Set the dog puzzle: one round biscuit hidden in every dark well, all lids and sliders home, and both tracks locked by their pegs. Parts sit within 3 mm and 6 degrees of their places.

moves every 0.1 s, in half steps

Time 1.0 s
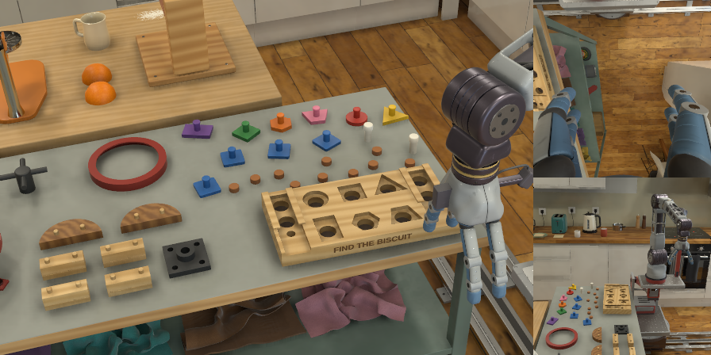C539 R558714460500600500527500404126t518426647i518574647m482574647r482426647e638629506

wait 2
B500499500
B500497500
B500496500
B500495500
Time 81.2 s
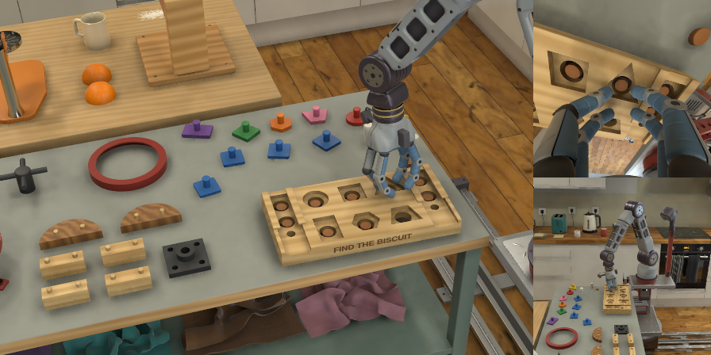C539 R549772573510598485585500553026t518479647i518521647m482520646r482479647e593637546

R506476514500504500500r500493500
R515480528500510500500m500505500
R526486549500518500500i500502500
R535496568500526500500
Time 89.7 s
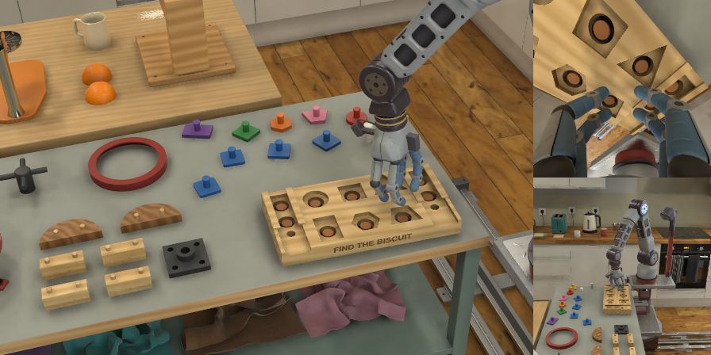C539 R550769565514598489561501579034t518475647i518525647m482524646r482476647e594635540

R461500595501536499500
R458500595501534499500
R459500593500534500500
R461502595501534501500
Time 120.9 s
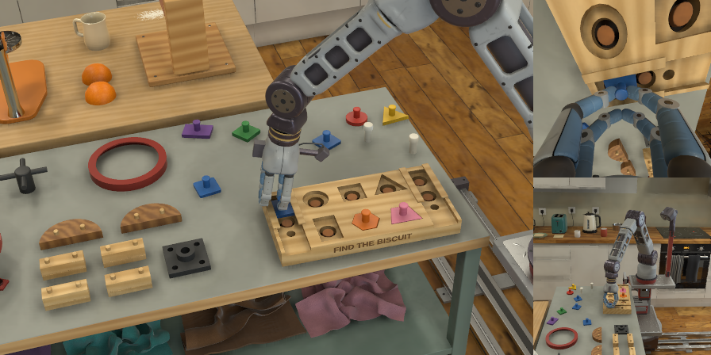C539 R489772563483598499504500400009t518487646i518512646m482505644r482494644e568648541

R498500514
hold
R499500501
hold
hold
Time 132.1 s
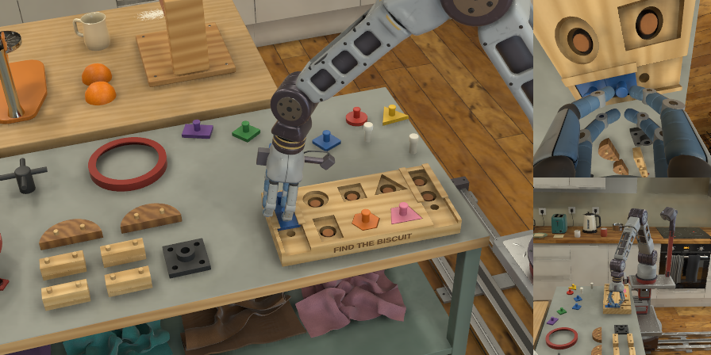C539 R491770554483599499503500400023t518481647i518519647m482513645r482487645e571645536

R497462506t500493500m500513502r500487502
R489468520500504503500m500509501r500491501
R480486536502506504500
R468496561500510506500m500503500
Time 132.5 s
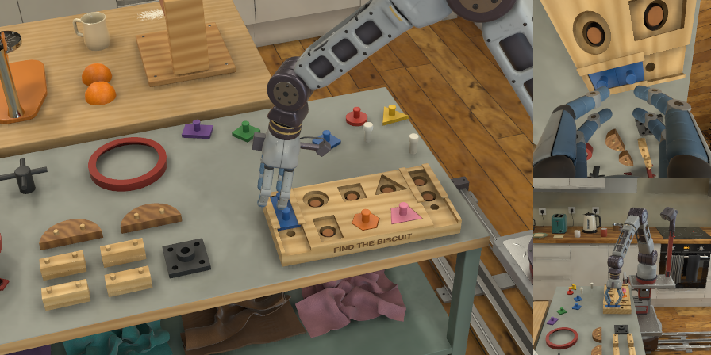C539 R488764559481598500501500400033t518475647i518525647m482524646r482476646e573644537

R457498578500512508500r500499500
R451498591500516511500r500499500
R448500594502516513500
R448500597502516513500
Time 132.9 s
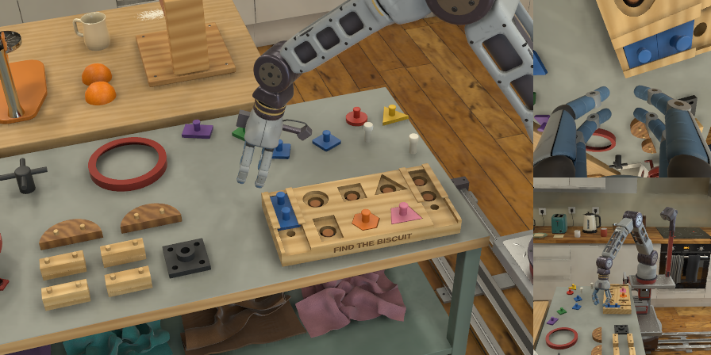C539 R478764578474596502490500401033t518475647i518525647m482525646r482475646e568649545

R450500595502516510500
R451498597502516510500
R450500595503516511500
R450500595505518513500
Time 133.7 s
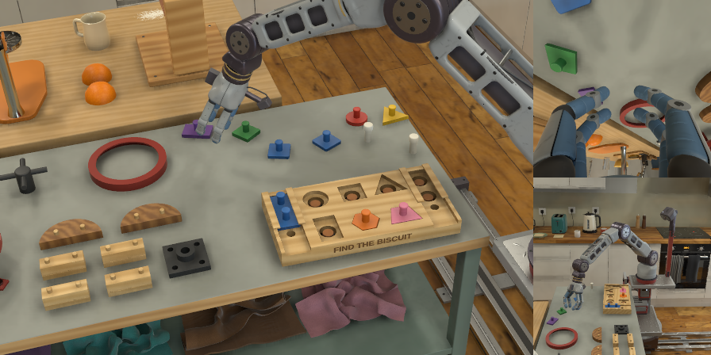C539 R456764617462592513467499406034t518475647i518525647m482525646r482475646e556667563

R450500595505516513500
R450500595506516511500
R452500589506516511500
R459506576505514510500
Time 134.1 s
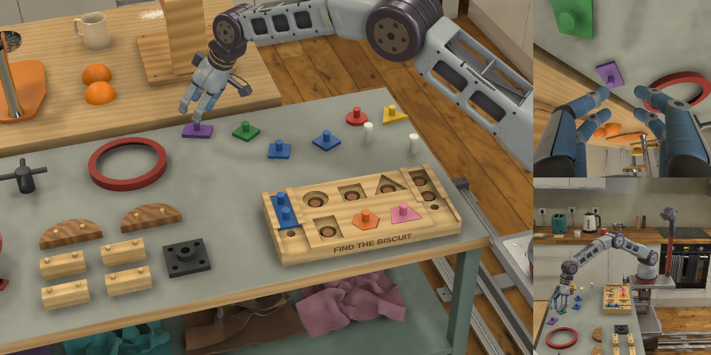C539 R446764636457588520457499410034t518475647i518525647m482525646r482475646e550682572

R467516559504510507500
R479530538504506504500
R489538520503504503500
R496532507
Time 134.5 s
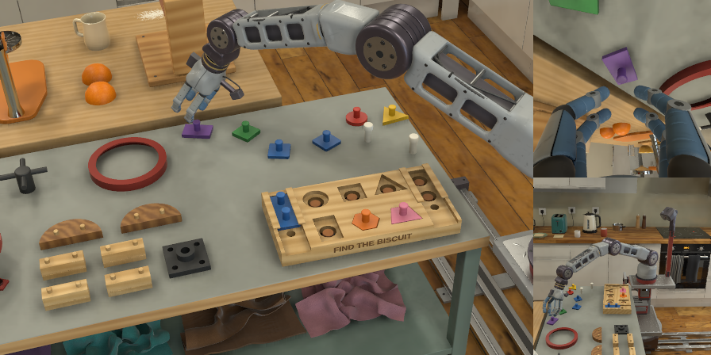C539 R442770643456587523453500412034t518475647i518525647m482525646r482475646e546693576

R497520503
R500508500
hold
hold
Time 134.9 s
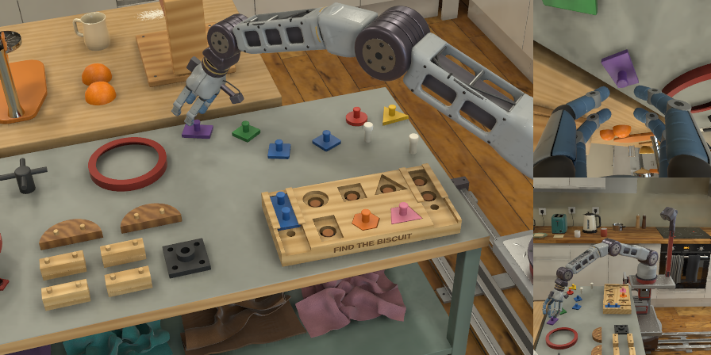C539 R442772643456587523453500412034t518475647i518525647m482525646r482475646e546694576

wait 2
R499514499t500503500i500496500m500497500r500503500
R499528499t500505500i500495500m500496500r500505500
R499534499t500505500i500495500m500496500
R500522500t500505500i500495500m500496500r500505500
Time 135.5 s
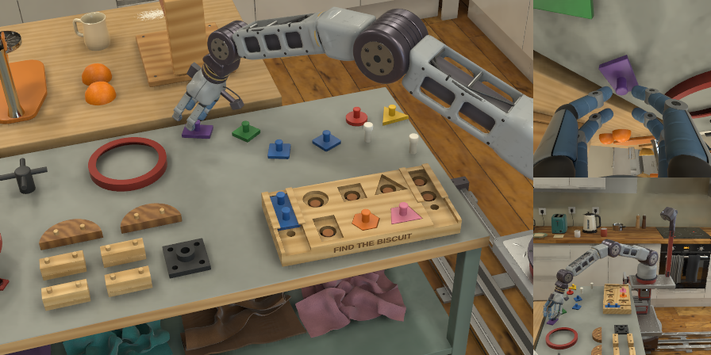C539 R442776643456587523453500412025t518480647i518521647m482522646r482479646e545696577

R500512500t500505500i500495500m500496500r500505500
Rt500505500i500495500m500496500r500505500
Rt500505500i500495500m500496500r500505500
Rt500505500i500495500m500496500r500505500
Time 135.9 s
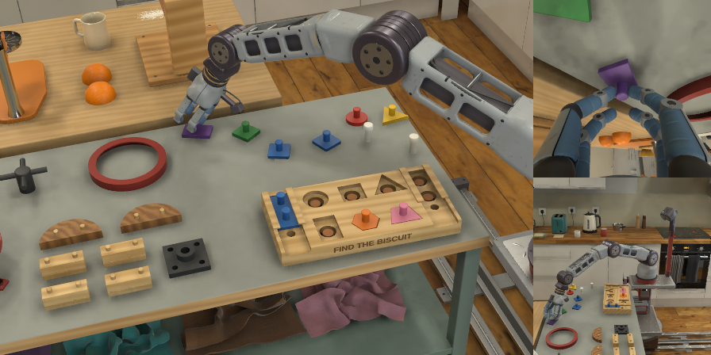C539 R442778643456587523453500412014t518486647i518515647m482517646r482484646e545696577

Rt500501500i500498500m500496500r500505500
Ri500500499m500496500r500505500
Rt500499499m500496500r500503500
R500494500t500502499i500497499m500499500r500501500
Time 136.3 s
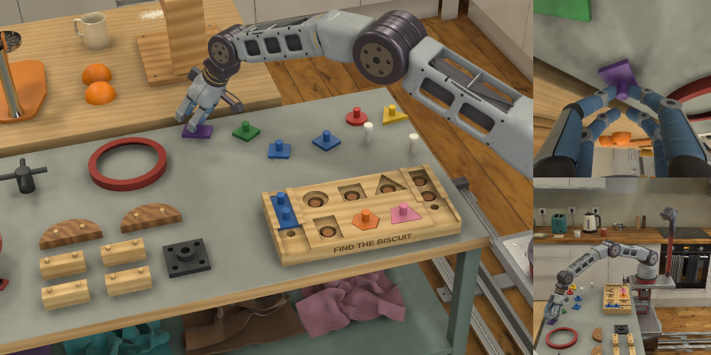C539 R442778642456587523453500412014t518486647i518515647m482513646r482490647e545696577

R503482497t500507498i500490497m500494498r500506497
R511460488500504500500t500511496i500484494m500488494r500513494
R520440475500510500500t500514494i500480491m500485492r500516492
R534430455500518500500i500481492m500488494r500512494
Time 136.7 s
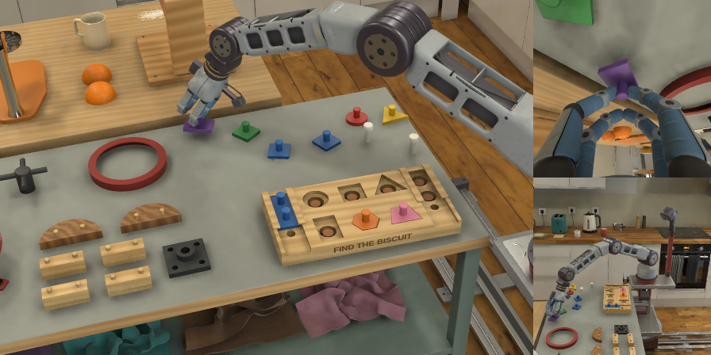C539 R444770640456586525451500413010t518488646i518513646m482507644r482496644e547689574

R546432436500524500500i500481492
R555450423500528500500
R562470419499530499500
R565490416499530499500
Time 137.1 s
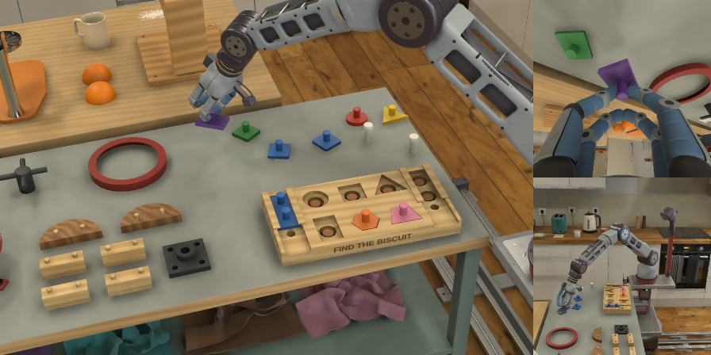C539 R455760626461586532435500424009t518488646i518513646m482507644r482496644e555668562

R565496416499532499500
R564500414499532499500
R562498416499532499500
R565500416499532499500
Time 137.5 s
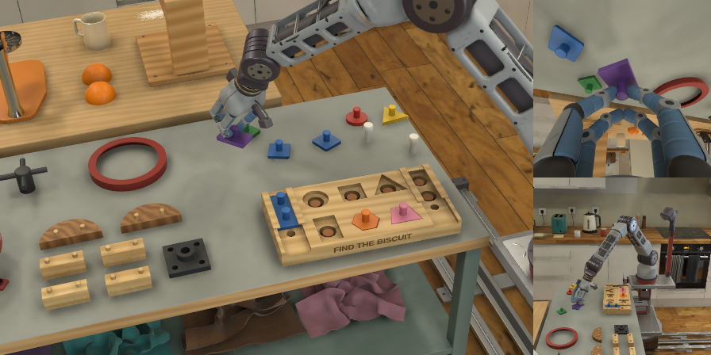C539 R468759609469586540421499439009t518488646i518513646m482507644r482496644e562656551

R565500416500534497500
R564500414500534500500
R564500414500532500500
R565500416499532499500
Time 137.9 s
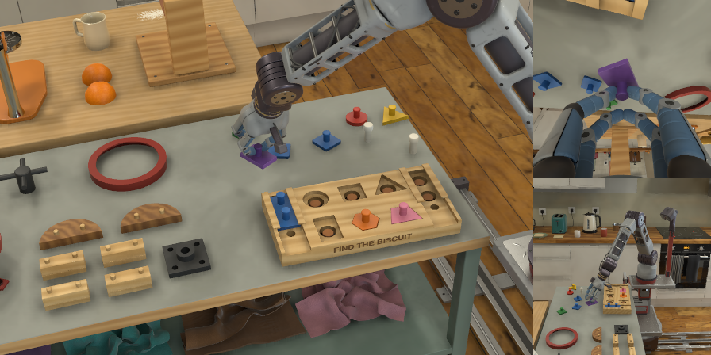C539 R482759592479586546409499459009t518488646i518513646m482507644r482496644e568648540

R564500414499532499500
R564500414499532499500
R565500413499532499500
R564500414499532499500
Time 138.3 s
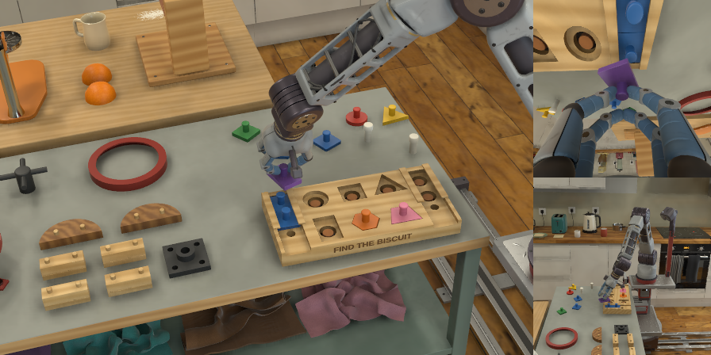C539 R496759575489586549402500480009t518488646i518513646m482507644r482496644e574643531

R564500414499532499500
R564502414499532499500
R561502417499532499500
R553508429499528499500
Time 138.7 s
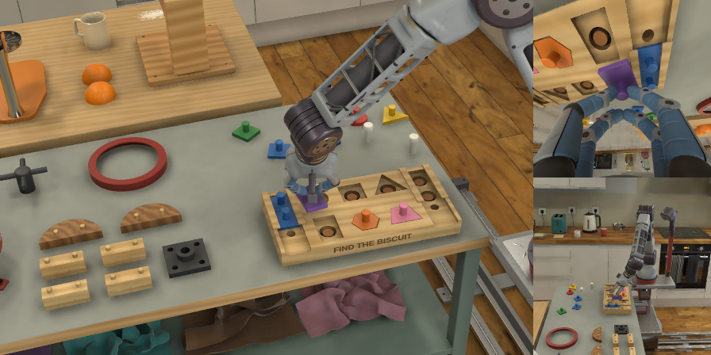C539 R509759558500586550400500502009t518488646i518513646m482507644r482496644e578640523

R542514443499522499500
R526524464499514499500
R512532481
R504528493
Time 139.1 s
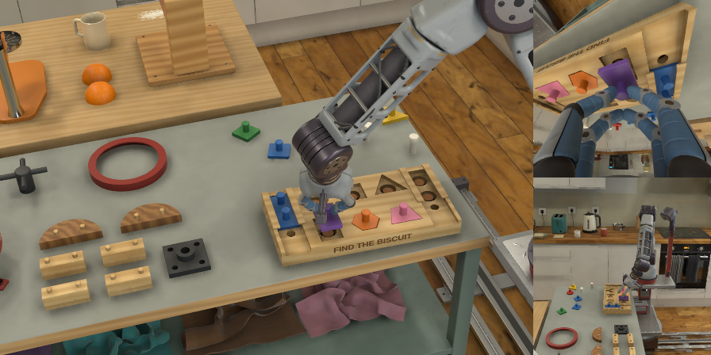C539 R515763549506586550401500512009t518488646i518513646m482507644r482496644e577640520

R501518499
hold
hold
hold
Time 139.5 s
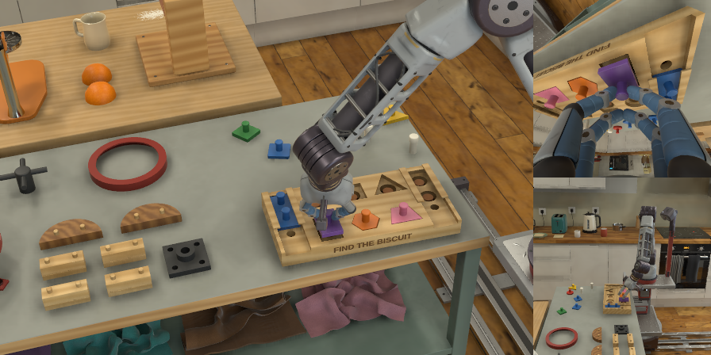C539 R516766549506587550401500512009t518488646i518513646m482507644r482496644e576641520

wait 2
R500502500500502500500
R500504500
R500506500500502500500
R500508500
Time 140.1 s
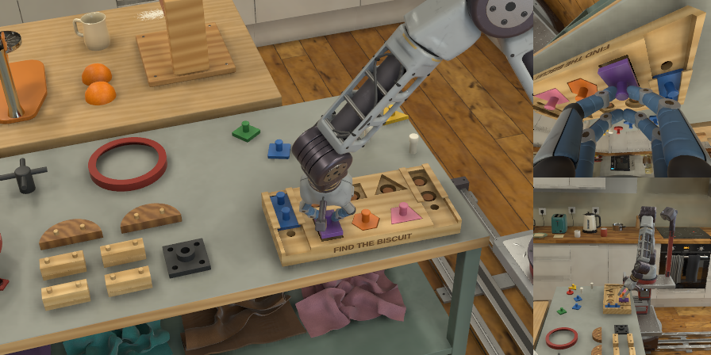C539 R516766549507587550401500514009t518488646i518513646m482507644r482496644e575641520

R500512500
R500512500
R500512500
R500512500
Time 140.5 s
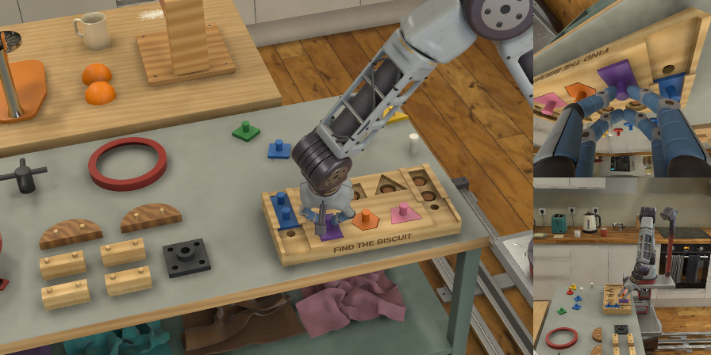C539 R516769549507587550401500513009t518488646i518513646m482507644r482496644e574642520

R500510500
hold
hold
hold
R500502500t500507498i500490497m500494498r500506498
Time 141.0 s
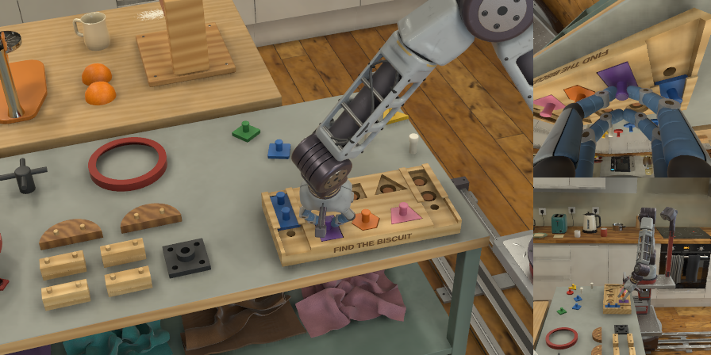C539 R516770549507587550401500514009t518488646i518513646m482507644r482496644e573643520

Rt500501500i500499500m500499500r500501500
Rt500499500i500501500m500501500r500499500
hold
R500500500t500499499i500500499m500501499r500499499
R500498500i500501500
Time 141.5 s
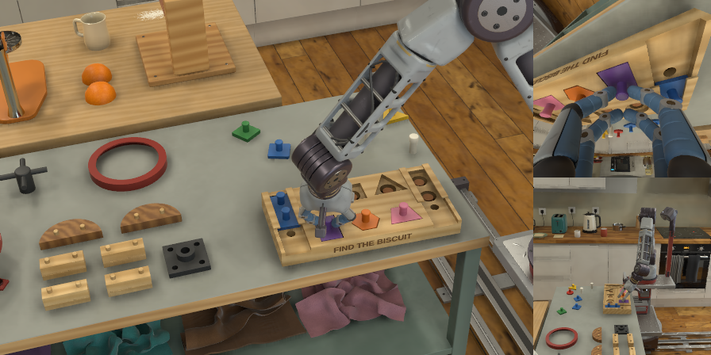C539 R516770549507587549401500514014t518485646i518515647m482509644r482494644e573643520

R500490500t500495500i500505500m500505500r500495500
R500482500t500491500i500508500m500510502r500487502
R500470500t500490500i500509499m500513502r500484502
R499466504t500494500i500506500m500511502r500487502
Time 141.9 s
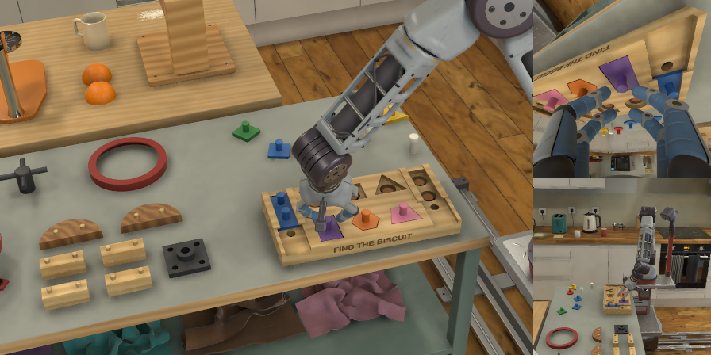C539 R516767549507587549401500514029t518477646i518522646m482517645r482483645e575642520

R493474516m500507501r500492501
R487490529499502501500m500504501
R476500552497504500500
R469500575496506502500
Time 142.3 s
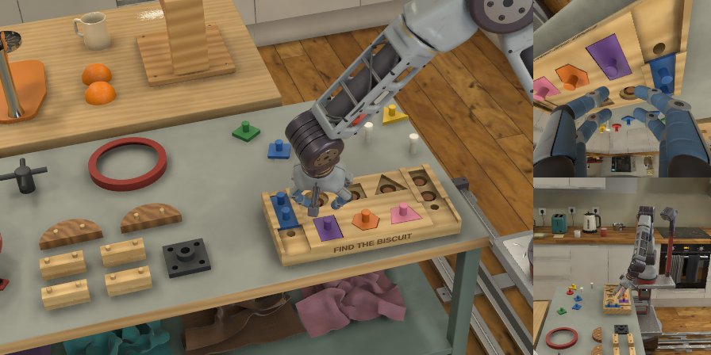C539 R512763557508587548401500515034t518475646i518525647m482524647r482476646e576641523

R459502593494506500500
R457500602496504502500
R455502603496504502500
R457500602496504502500
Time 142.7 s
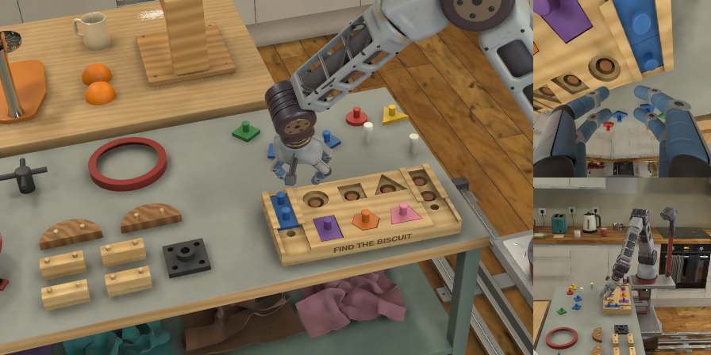C539 R503764577509589544402500519034t518475646i518525647m482525647r482476646e570646532

R454500602496506502500
R454500602496506502500
R455500603496504502500
R455502603496504502500
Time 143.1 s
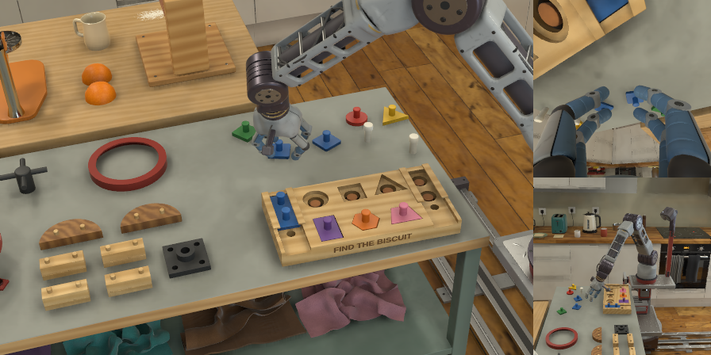C539 R494764598510591540403501523034t518475646i518525647m482525647r482476646e563653544

R455500603494506503500
R454500602494506503500
R455500603496504502500
R454502602496504502500
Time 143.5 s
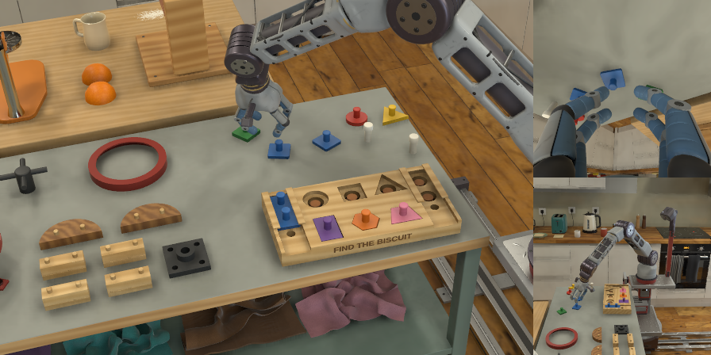C539 R485764619511593536404501527034t518475646i518525647m482525647r482476646e556664556

R457502602497504503500
R457502599497506503500
R462506585497504503500
R470516568497504503500
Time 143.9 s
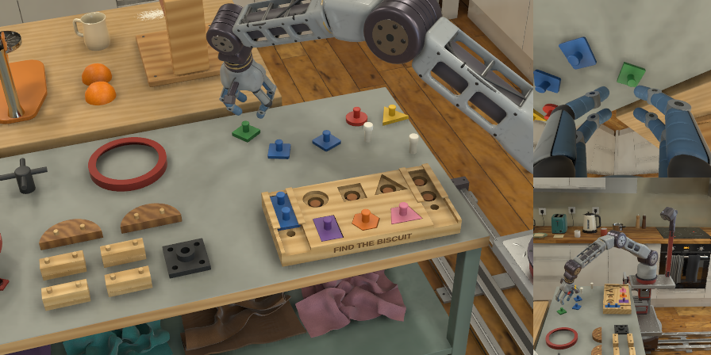C539 R477765636511594533405501530034t518475646i518525647m482525647r482476646e549680568

R482526543499502501500
R489536523
R496528507
R500518503
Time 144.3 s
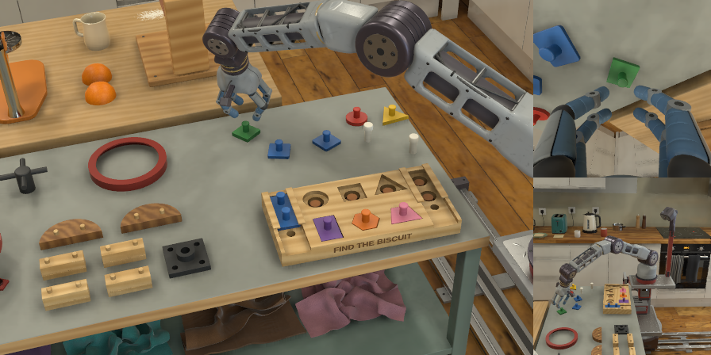C539 R474771642511594532405500531034t518475646i518525647m482525647r482476646e546689573

R500508500
hold
hold
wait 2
R500514500t500503500i500496500m500496500r500503500
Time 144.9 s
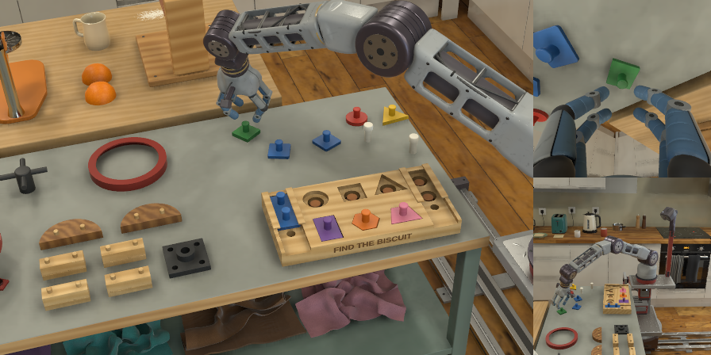C539 R474772642511594532405500531034t518475646i518525647m482525647r482476646e546689573

R500530500t500504500i500495500m500495500r500504500
R500536500t500504500i500495500m500495500r500504500
R500526500t500504500i500495500m500495500r500504500
R500514500t500504500i500495500m500495500r500504500
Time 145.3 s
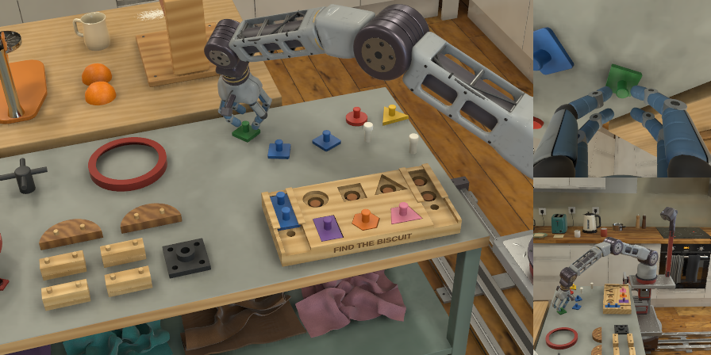C539 R474777642511594532405500531025t518479646i518520647m482520647r482479646e545691573

Rt500504500i500495500m500495500r500504500
Rt500504500i500495500m500495500r500504500
Rt500504500i500495500m500495500r500504500
Rt500504500i500495500m500495500r500504500
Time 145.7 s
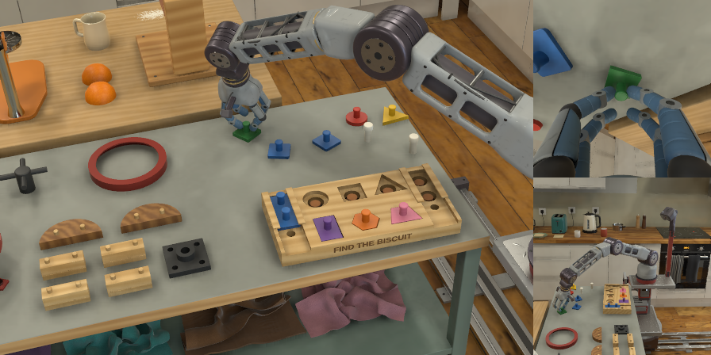C539 R474778642511594532405500531014t518485646i518514647m482513647r482485646e545692573

Rt500499500i500499500r500504500
Rt500499500r500504500
R500494500t500503499i500495498m500497499r500502499
R503484497t500509497i500488495m500490495r500508496
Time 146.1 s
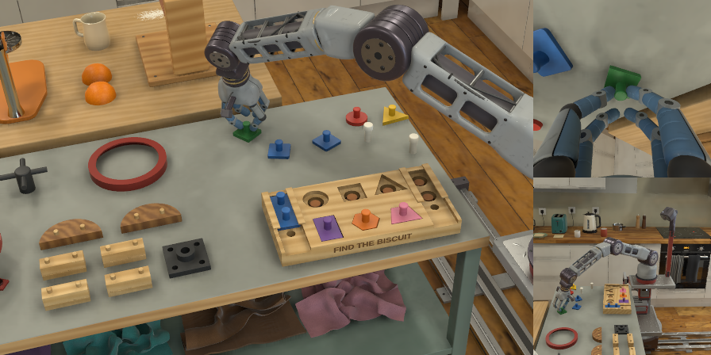C539 R474778642511594532405500531014t518484647i518513647m482510647r482488646e545692573

R511462488500504500500t500513495i500481492m500484492r500513493
R520446475500508500500t500513495i500480491m500485493r500514494
R535442456500512500500m500488494
R552454439500518500500r500511495
